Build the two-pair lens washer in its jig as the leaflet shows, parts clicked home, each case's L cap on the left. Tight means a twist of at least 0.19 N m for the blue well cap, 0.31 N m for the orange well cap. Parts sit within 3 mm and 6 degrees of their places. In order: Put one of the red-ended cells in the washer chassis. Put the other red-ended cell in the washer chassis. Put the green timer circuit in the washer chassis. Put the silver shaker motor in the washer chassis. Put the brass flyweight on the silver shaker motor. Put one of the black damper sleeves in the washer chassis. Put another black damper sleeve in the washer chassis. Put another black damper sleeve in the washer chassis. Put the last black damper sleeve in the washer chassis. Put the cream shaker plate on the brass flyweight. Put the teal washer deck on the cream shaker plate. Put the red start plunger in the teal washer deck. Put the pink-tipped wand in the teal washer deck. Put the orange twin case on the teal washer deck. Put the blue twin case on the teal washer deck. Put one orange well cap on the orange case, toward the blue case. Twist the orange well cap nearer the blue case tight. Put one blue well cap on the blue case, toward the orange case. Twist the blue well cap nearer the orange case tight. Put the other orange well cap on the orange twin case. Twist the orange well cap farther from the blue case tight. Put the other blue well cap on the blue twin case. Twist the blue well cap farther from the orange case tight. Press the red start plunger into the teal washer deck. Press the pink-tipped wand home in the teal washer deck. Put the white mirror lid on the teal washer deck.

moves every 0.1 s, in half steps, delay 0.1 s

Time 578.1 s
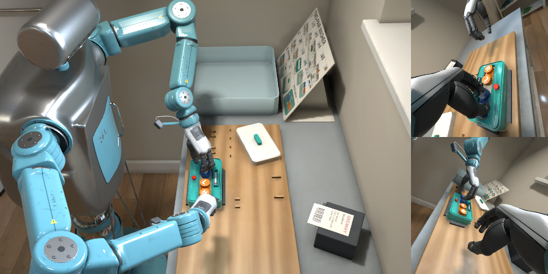C543 R491732419501597525545478586033t515523625i524571625m506571625e429664346 L485741476500600500448500585026t515473624i524432625m506432625e476652557

L477506462498558501500t500498500i500501500m500501500e506460441
L486512476498538501500t499500500i500502500m500501500e504480456
L494516487500520500500t499500500m500501500e504502478
L498518497t500498500i500503500m500503500e504516492
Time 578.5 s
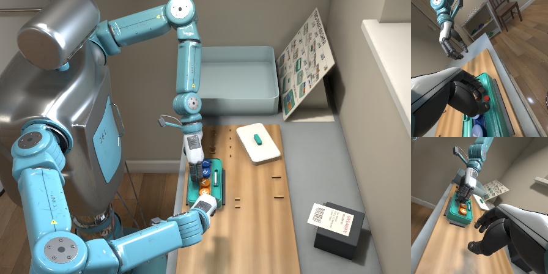C543 R491732418501597525545478586033t515523625i524571625m506571625e428664346 L482743470500600500477500597023t515472624i524434625m506434625e478647547

L498514501t500496500i500505500m500505500e503514501
L500506500t500496500i500505500m500505500
R500500500 Lt500496500i500505500m500504500
Lt500496500i500506500m500505500
